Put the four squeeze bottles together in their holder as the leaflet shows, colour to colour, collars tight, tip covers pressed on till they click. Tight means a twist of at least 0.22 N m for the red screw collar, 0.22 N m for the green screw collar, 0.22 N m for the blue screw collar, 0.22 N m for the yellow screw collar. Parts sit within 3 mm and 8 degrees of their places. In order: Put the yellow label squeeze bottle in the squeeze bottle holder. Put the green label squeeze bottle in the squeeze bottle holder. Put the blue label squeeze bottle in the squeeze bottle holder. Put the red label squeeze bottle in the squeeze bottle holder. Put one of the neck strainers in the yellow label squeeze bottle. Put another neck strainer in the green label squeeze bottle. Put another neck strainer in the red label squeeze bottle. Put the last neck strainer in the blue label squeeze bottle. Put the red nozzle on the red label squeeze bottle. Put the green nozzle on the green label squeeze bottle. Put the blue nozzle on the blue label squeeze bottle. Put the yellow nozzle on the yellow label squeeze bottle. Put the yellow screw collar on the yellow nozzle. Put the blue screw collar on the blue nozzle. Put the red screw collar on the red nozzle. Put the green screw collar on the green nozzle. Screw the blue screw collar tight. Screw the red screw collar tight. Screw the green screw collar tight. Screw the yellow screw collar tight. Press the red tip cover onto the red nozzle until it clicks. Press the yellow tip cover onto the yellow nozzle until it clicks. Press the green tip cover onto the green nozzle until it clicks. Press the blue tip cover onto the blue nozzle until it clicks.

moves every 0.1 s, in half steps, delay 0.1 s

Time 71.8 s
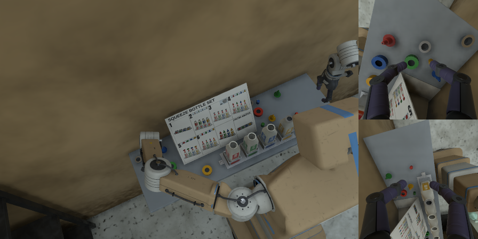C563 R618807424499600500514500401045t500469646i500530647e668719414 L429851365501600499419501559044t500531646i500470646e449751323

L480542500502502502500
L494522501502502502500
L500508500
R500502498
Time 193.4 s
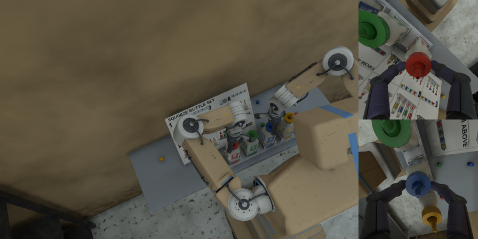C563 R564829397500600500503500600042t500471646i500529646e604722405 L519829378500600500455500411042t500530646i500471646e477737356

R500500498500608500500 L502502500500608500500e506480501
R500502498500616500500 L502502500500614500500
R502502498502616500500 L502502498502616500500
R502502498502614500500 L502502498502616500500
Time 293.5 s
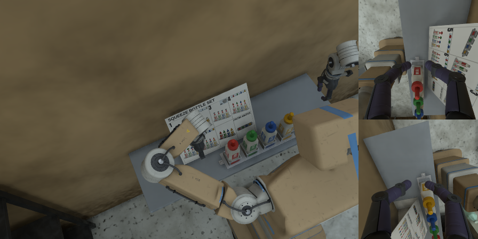C563 R618807424500600500514500401026t500478646i500521647e668720414 L480807365500600500461500592026t500522646i500479646e454721321

hold
hold
hold
hold
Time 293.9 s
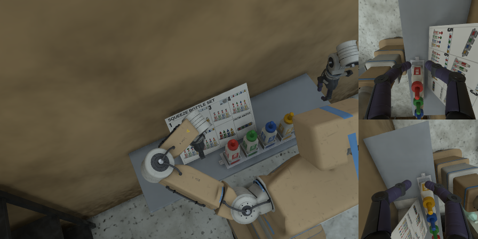C563 R618807424500600500514500401026t500478646i500521647e668720414 L480807365500600500461500592026t500522646i500479646e454721321

done
